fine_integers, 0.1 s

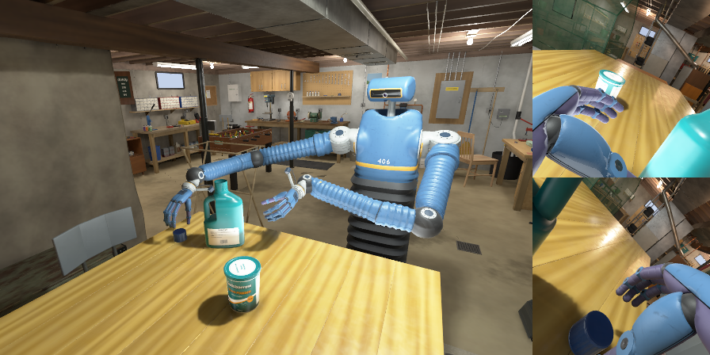R 807 -730 1044, 31 5 -95, 94 15 31, 95, tips 15 -14 143, 23 96 142, 6 96 142, -11 97 138. L 662 -378 1128, 57 -73 -37, -80 -60 -5, 116, tips 15 27 139, 23 -111 142, 6 -111 142, -10 -111 138. Camera 1552 155 1589, -82 -48 -30, -50 87 -3
80676,-72977,104380,18851,22210,3587,9497,1479,-1397,14270,2277,9586,14193,604,9614,14197,-1057,9731,13771,66234,-37804,112802,20121,-10587,14055,11620,1511,2671,13876,2342,-11052,14187,583,-11092,14233,-1018,-11110,13769

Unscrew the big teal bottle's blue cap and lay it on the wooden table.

79294,-72560,108400,18849,22229,3579,11160,1479,-2297,13970,2277,10586,14193,604,10614,14197,-1057,10731,13771,66224,-37797,112807,20124,-10590,14051,11620,1536,2573,13939,2339,-11056,14183,578,-11031,14236,-1014,-11079,13763
